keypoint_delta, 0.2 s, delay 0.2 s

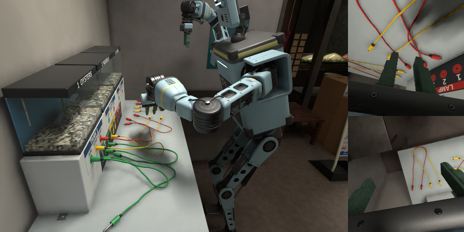R 83 144 1387, 0 100 0, 7 0 -100, 110. L -107 434 970, -18 87 46, -93 0 -36, 26. Base. Camera 545, 1 42 91, 100 -3 0

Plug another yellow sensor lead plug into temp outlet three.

R500500500 L509516565533499521539499494 B500500500
